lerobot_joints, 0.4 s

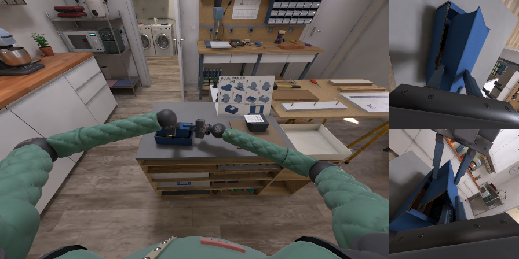R joints 42 41 -65 108 -71 16 -121, 727 39 866, 31 94 -13, 43 -2 90, 8. L joints 60 43 -76 125 38 -88 -15, 696 105 875, 52 -2 -85, 85 -3 52, 46. Torso joints 668. Base. Camera 144 -2 1429, 71 -2 -71, -3 -100 0
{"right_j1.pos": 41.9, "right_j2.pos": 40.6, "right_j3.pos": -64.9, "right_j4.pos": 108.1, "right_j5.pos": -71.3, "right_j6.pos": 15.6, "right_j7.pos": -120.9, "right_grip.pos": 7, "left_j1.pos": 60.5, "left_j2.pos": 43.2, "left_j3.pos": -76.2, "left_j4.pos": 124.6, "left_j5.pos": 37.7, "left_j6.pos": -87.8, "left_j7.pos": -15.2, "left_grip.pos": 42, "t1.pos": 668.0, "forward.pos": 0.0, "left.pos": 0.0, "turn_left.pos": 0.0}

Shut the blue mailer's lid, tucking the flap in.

{"right_j1.pos": 38.7, "right_j2.pos": 40.8, "right_j3.pos": -61.8, "right_j4.pos": 108.8, "right_j5.pos": -70.7, "right_j6.pos": 16.3, "right_j7.pos": -126.5, "right_grip.pos": 18, "left_j1.pos": 59.3, "left_j2.pos": 43.6, "left_j3.pos": -77.1, "left_j4.pos": 125.4, "left_j5.pos": 33.2, "left_j6.pos": -86.7, "left_j7.pos": -14.2, "left_grip.pos": 41, "t1.pos": 667.9, "forward.pos": -0.1, "left.pos": 0.0, "turn_left.pos": 0.0}
